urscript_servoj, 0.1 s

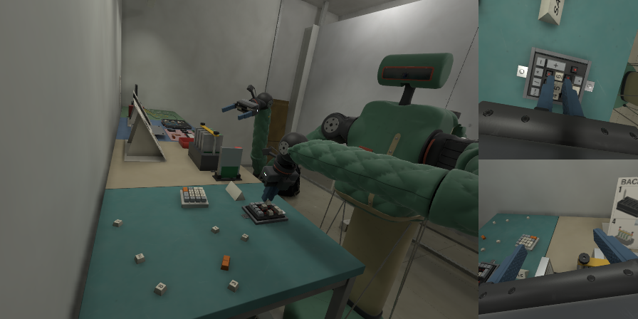R joints 13 40 33 144 -124 91 6, 563 -467 296, 93 13 -35, 18 -98 12, 110. L joints 89 31 -92 120 -90 68 -8, 606 -76 69, -3 -34 -94, -99 10 -1, 15. Torso joints 598. Base. Camera 1094 442 391, -53 -80 -28, -84 51 15
servoj([0.2347, 0.6965, 0.5748, 2.5190, -2.1664, 1.5846, 0.1090]) # right
rq_move(0) # right
servoj([1.5543, 0.5494, -1.6096, 2.0859, -1.5698, 1.1888, -0.1473]) # left
rq_move(221) # left
set_torso([0.598])
set_base([0.000, 0.000, 0.0000])

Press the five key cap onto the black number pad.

servoj([1.5439, 0.5533, -1.6134, 2.0857, -1.5689, 1.1896, -0.1606]) # left
rq_move(228) # left
